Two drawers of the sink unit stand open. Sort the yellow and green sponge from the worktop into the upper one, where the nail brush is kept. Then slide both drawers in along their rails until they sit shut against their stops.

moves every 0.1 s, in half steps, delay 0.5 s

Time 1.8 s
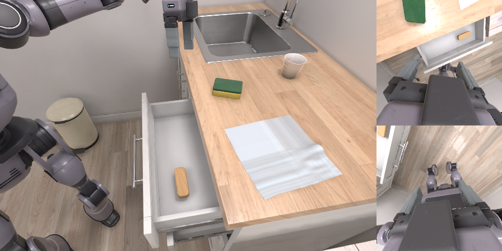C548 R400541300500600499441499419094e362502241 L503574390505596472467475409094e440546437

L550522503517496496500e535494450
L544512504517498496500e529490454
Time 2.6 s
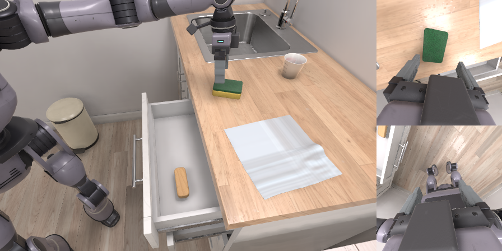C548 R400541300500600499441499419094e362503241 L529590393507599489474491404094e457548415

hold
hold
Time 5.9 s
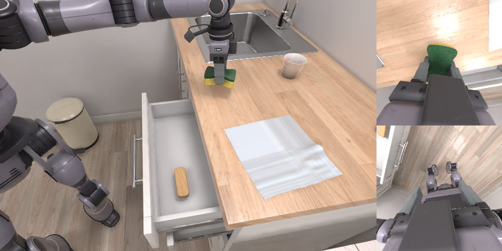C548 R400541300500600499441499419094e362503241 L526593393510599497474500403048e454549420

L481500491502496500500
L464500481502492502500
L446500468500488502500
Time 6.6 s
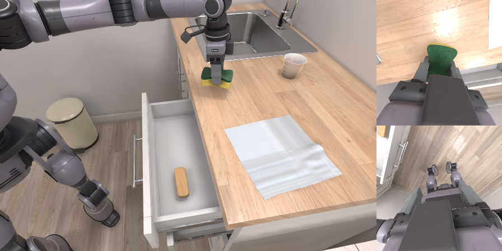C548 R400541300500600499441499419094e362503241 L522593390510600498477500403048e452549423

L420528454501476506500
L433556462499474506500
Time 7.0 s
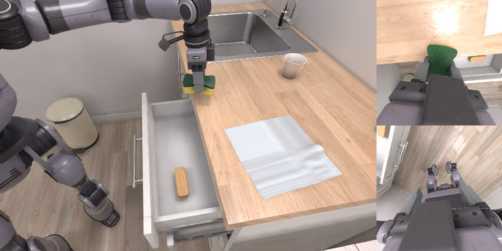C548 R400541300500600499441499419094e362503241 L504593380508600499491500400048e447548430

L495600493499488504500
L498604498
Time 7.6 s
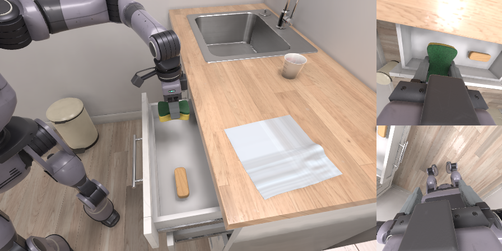C548 R400541300500600499441499419094e362503241 L488618371503600501515501401048e446551430

L500540500
L500526500
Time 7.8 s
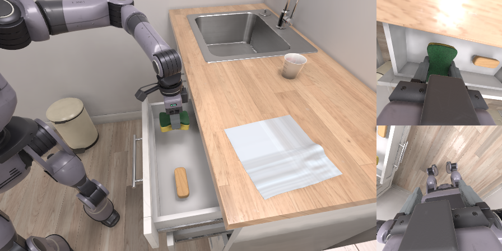C548 R400541300500600499441499419094e362503241 L488629371503600501515501401048e447554429

L500516500498498498524
hold
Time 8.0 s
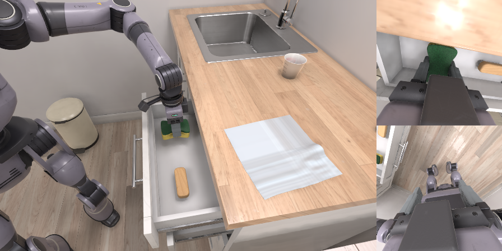C548 R400541300500600499441499419094e362503241 L488635371503600501515501401048e448557427

L500500500500500500500
hold
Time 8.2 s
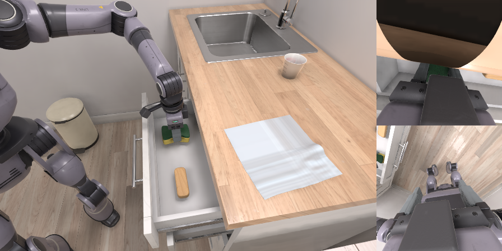C548 R400541300500600499441499419094e362503241 L488640372503600501515501401048e448559426

hold
hold
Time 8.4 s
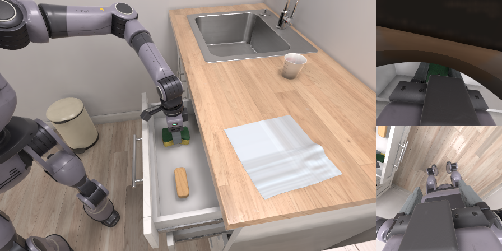C548 R400541300500600499441499419094e362503241 L488642371503600500515500401048e448559426

L502492500
L500482500
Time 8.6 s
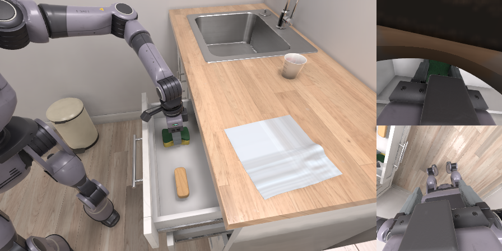C548 R400541300500600499441499419094e362503241 L488642372504600500515500401048e448559426

L500466500
L500448500
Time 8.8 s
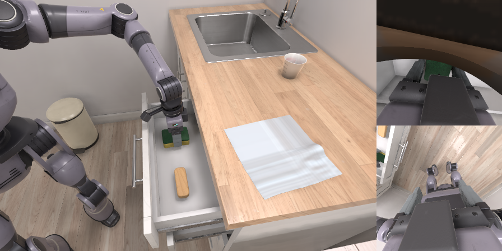C548 R400541300500600499441499419094e362503241 L488642372503600500515500401072e448559426

L498430500
L498416500
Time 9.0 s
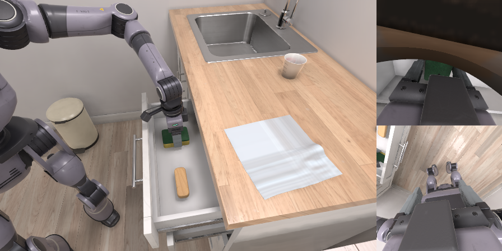C548 R400541300500600499441499419094e362503241 L488642372503600500515500401072e448559426

L492414501500500498500
L482418500
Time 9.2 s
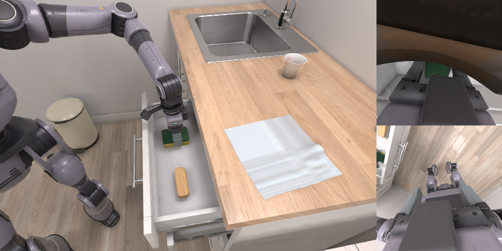C548 R400541300500600499441499419094e362503241 L488638372504600500515500401072e448558427

L470436496
L460464494502500500500
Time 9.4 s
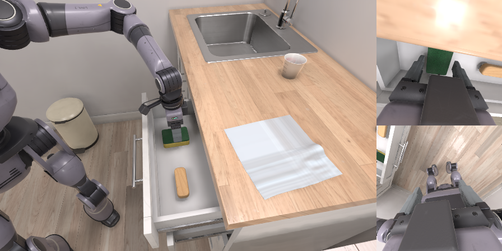C548 R400541300500600499441499419094e362503241 L488628371504600500515500401072e447555429

L462484495
L475494494
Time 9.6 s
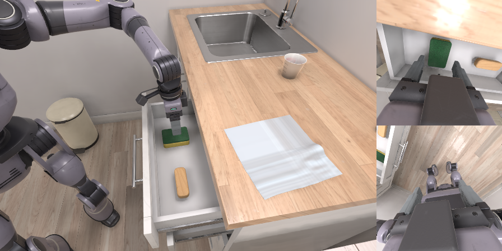C548 R400541300500600499441499419094e362503241 L487621371505600500515500401072e446553430

L488500498500500500500
L496502499
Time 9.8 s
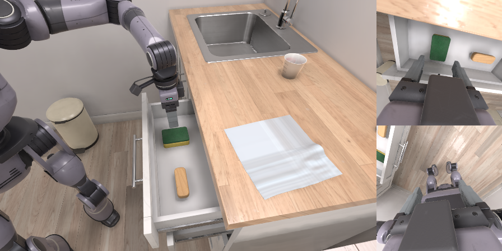C548 R400541300500600499441499419094e362503241 L484613371505600500515499401072e445550432

hold
hold
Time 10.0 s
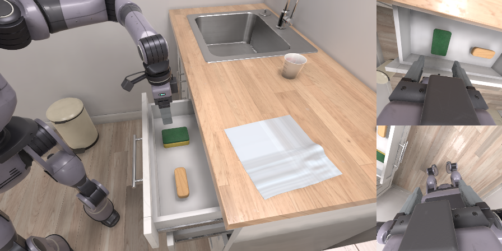C548 R400541300500600499441499419094e362503241 L480611370505600501515500401072e444549433

L491500489500500498496
L481502475501500496484
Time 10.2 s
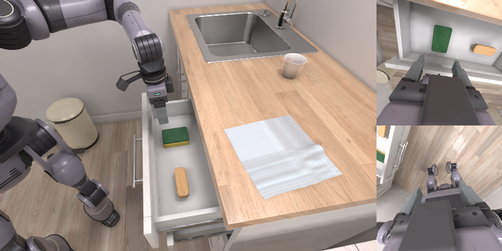C548 R400541300500600499441499419094e362503241 L478611370505600501515500401072e443549434

L468504457501500494500
L456504441501500492468e527512467
L447506430501500490500
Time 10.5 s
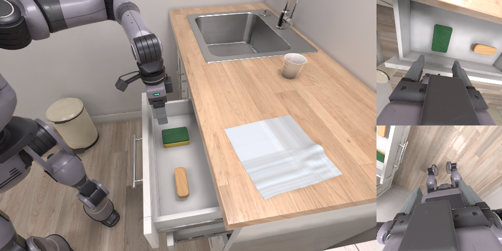C548 R400541300500600499441499419094e362503241 L478611370505600501515500401072e443549434

L442508423502500488466
L435522428502500488500
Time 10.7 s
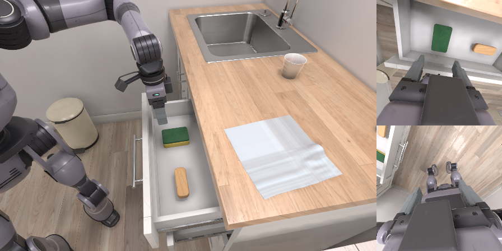C548 R400541300500600499441499419094e362503241 L477611368506600501515500401072e444550433

L436540441502500488485
L437562461502500488500
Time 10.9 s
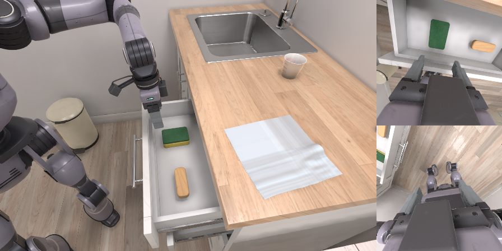C548 R400541300500600499441499419094e362503241 L473611363509600501515500401071e447552429

L442576478502500488494
L457586490501500492500
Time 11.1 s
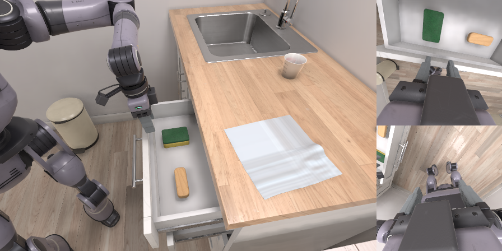C548 R400541300500600499441499419094e362503241 L466612355513599502515500401025e451555423

L473590494501500496500
L494576499500500498500
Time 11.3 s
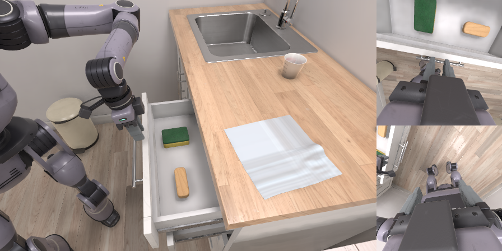C548 R400541300500600499441499419094e362503241 L459615347518598503515500401009e455560416

L514554502
L532530504
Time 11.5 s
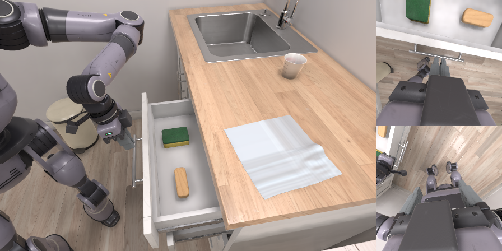C548 R400541300500600499441499419094e362503241 L451625343523597504515500401000e455565411

L545512508498500498500
L557502510499500492500
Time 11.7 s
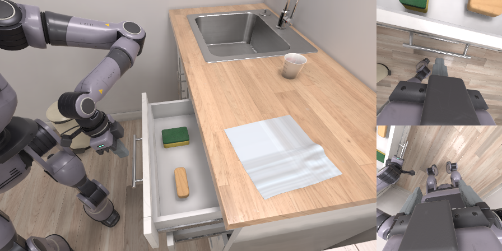C548 R400541300500600499441499419094e362503241 L448633343525597504515500401000e454571408

L579500513502500484500e503482506
L591502515505500480500e505482505
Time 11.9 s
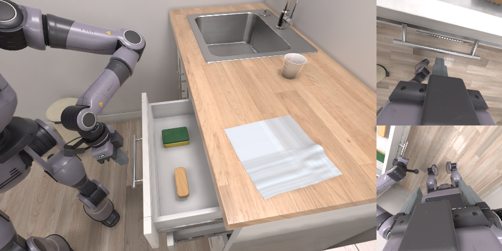C548 R400541300500600499441499419094e362503241 L448640343525597504515500401000e453573408

L599500516505498477500
L600500518503498476500
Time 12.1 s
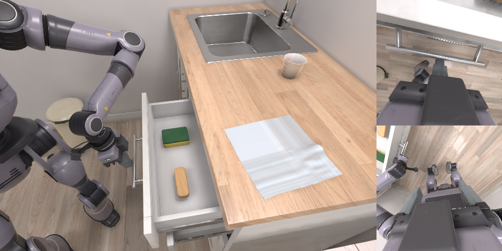C548 R400541300500600499441499419094e362503241 L451643343525597504515500401000e453572410

L600498518503498476500
L600498518504500474500
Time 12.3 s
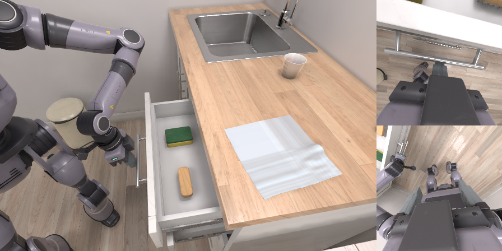C548 R400541300500600499441499419094e362503241 L460643344531595504514500401000e453571411

L599498516504500474500
L591496515503498476500
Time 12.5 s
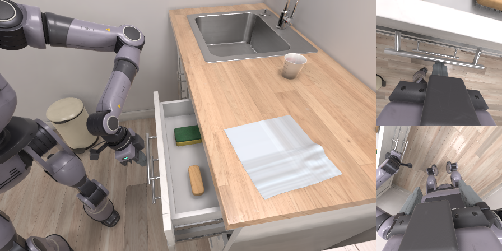C548 R400541300500600499441499419094e362503241 L468643345536593505514500401000e454570411

L579496513503498480500
L559496510502500486500
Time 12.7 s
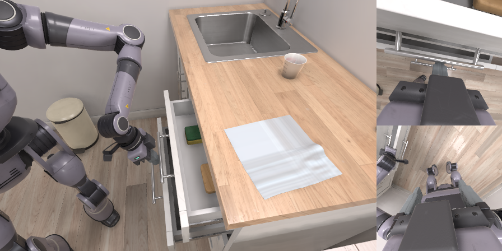C548 R400541300500600499441499419094e362503241 L481644348546588507515500401000e454569411

L541496508501500492500e505494493
L530496504
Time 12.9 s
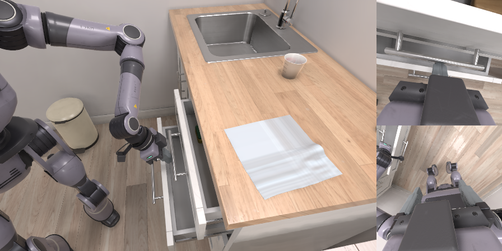C548 R400541300500600499441499419094e362503241 L492644349555583508514500401000e454570411

L526496504
L518500502
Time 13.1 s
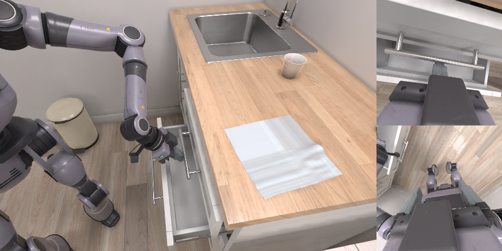C548 R400541300500600499441499419094e362503241 L498644350560580509515500401000e454570409

L518500504
L518500504
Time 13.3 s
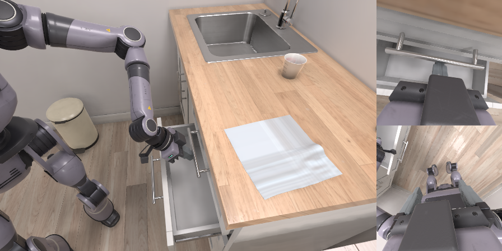C548 R400541300500600499441499419094e362503241 L504644351563577509515500401000e455570409

L518498504
hold
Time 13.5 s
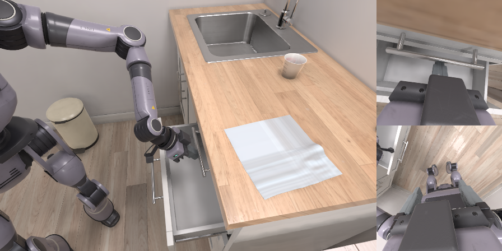C548 R400541300500600499441499419094e362503241 L508643352564577510515500401000e455569408

hold
L500496502500498502500
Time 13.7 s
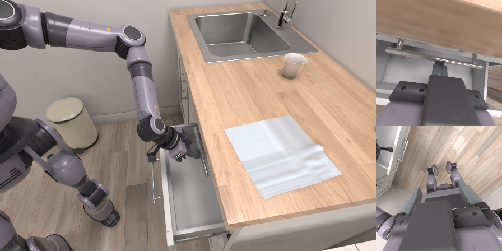C548 R400541300500600499441499419094e362503241 L508644352563577509514500401000e455569408

L480498499499498504500
L447500493499500510500
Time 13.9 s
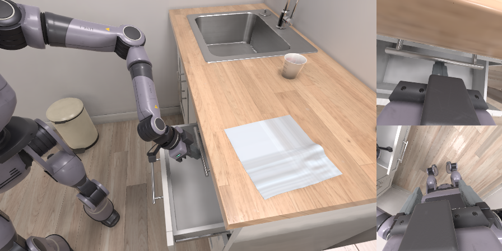C548 R400541300500600499441499419094e362503241 L508644352563577509514500401000e455569408

L415506488498500516500
L399510484497500520500
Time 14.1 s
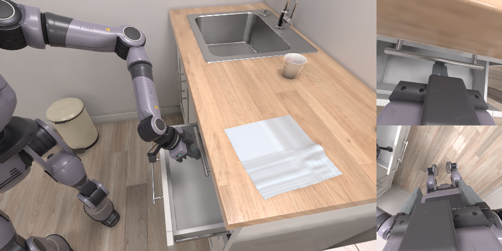C548 R400541300500600499441499419094e362503241 L508644352563577509514500401000e455569408

L391516483497500522500e497504504
L389522483497500524500e498508498
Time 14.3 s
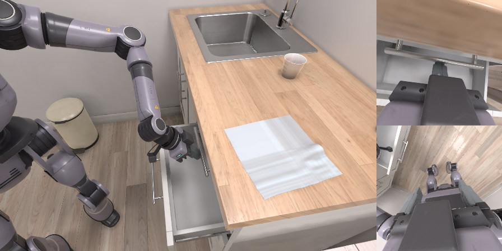C548 R400541300500600499441499419094e362503241 L507644351562578510515500401000e455569409

L392532481497500524500e497516492
L402552482497500524500
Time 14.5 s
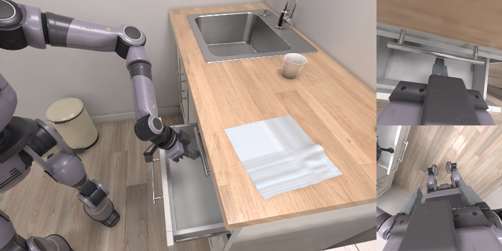C548 R400541300500600499441499419094e362503241 L501644351558581509515500401000e454569410

L415572486497500524500
L433586489497500522500
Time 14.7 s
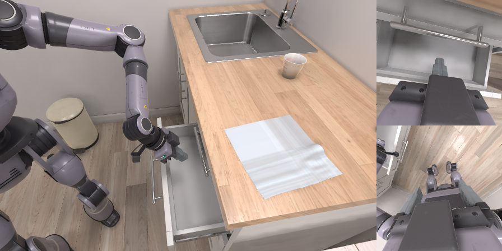C548 R400541300500600499441499419094e362503241 L489645349552585508515500401000e454570410

L447594491496500518500
L472588496497500510500
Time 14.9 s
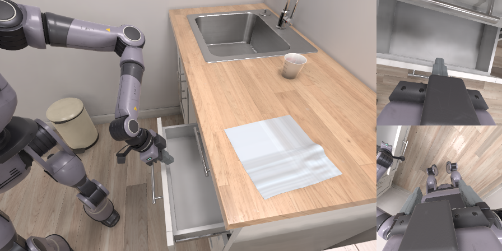C548 R400541300500600499441499419094e362503241 L477648347544589507515500401000e453572410

L498574500499500504500
L522548503
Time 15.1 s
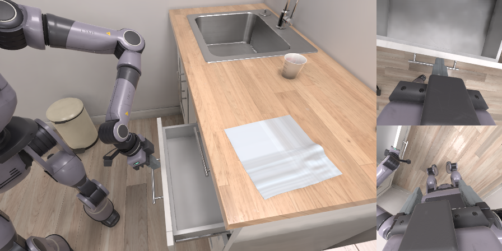C548 R400541300500600499441499419094e362503241 L466654345536593506515500401000e452576408

L538522505e505496493
L552506507499500496500
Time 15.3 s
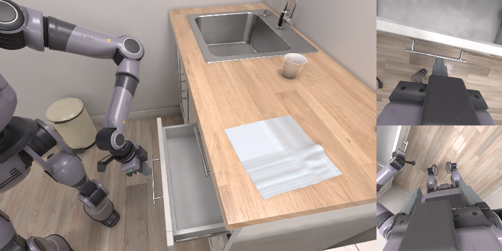C548 R400541300500600499441499419094e362503241 L458667344527596504515500401000e450581405

L567500511501500490500
L587500514502500484500
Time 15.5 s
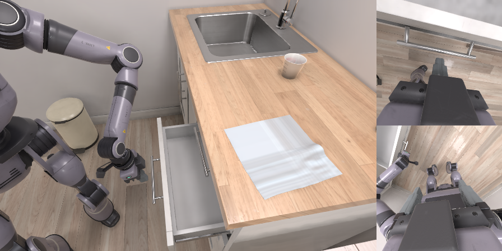C548 R400541300500600499441499419094e362503241 L457674344526596504515500401000e449585403

L599500516503500480500
L603500516503500478500
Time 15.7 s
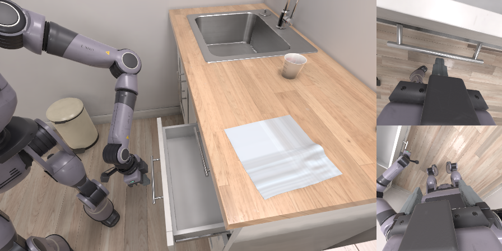C548 R400541300500600499441499419094e362503241 L461679345525597504515500401000e449585402

L602498518503500476500
L595498517503498478500e507498479
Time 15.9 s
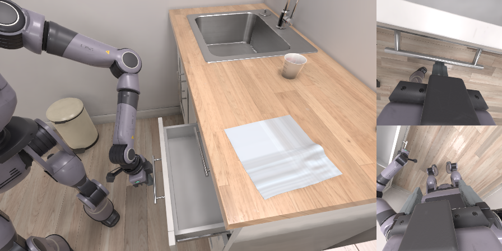C548 R400541300500600499441499419094e362503241 L467679346528596504515500401000e450584402

L585498516505498480500
L565498511504500486500
